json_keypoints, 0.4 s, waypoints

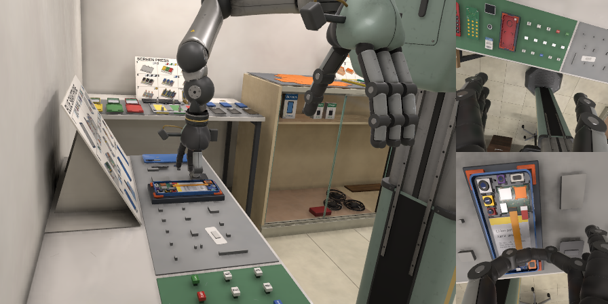R 399 -326 903, -1 -4 -100, -16 -99 4, 0, tips 0 -8 128, 23 84 142, 0 4 129, -23 86 141. L 410 198 1190, 0 0 -100, 0 -100 0, 126, tips 0 76 145, 23 -74 147, 0 -74 147, -23 -74 147. Base. Camera 769 556 1282, -45 -84 -30, -89 44 9
{"right": {"points": [399.6, -321.9, 1023.1, 400.4, -316.5, 902.8, 397.1, -336.3, 903.6], "thumb": [0.0, -7.8, 127.8], "index": [23.0, 84.4, 142.0], "middle": [0.0, 3.6, 129.4], "ring": [-23.0, 85.7, 141.4]}, "left": {"points": [410.8, 198.0, 1309.7, 410.3, 125.1, 1189.6, 410.2, 271.2, 1189.8], "thumb": [0.0, 75.7, 144.9], "index": [23.0, -74.1, 146.5], "middle": [0.0, -74.1, 146.5], "ring": [-23.0, -74.1, 146.5]}, "base": [0.0, 0.0, 0.000]}

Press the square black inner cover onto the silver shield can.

{"right": {"points": [354.3, -390.5, 1020.5, 359.8, -365.7, 900.5, 349.7, -415.7, 900.5], "thumb": [0.0, -25.5, 129.6], "index": [23.0, 101.9, 129.8], "middle": [0.0, 23.3, 130.5], "ring": [-23.0, 102.3, 128.7]}, "left": {"points": [408.0, 196.0, 1310.9, 407.8, 123.2, 1190.8, 407.7, 269.3, 1191.1]}, "base": [-0.1, 0.1, 0.000]}
